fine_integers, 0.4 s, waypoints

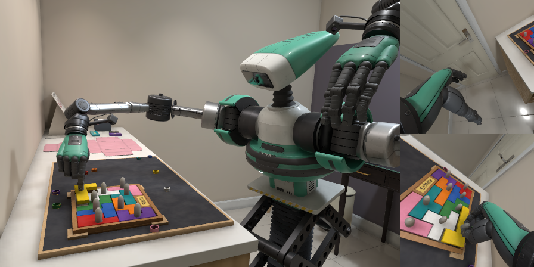R 648 -246 67, 0 1 -100, 39 92 1, 3, tips 15 35 124, 16 60 126, 7 45 63, -10 43 56, -22 41 51. L 402 348 308, 0 0 -100, -100 0 0, 96, tips 15 12 123, 21 -106 124, 4 -106 125, -13 -107 122, -28 -104 102. Base. Camera 902 573 348, -63 -76 -16, -77 63 4
64843,-24597,6661,-6260,-30746,-103,269,1547,3508,12425,1603,6023,12552,683,4530,6301,-994,4317,5595,-2168,4148,5136,40192,34794,30813,22212,-22199,36,9600,1509,1200,12308,2107,-10570,12422,399,-10624,12528,-1252,-10686,12156,-2813,-10441,10220,0,0,0

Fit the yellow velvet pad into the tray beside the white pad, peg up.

64763,-24756,5678,-6769,-30646,-500,0,1615,4652,12123,1758,4911,12205,679,4479,6320,-1026,4262,5607,-2100,4062,5200,40191,34732,30829,22212,-22211,-5,9600,1509,1199,12309,2108,-10570,12422,399,-10624,12529,-1252,-10686,12156,-2814,-10440,10220,-33,7,-1
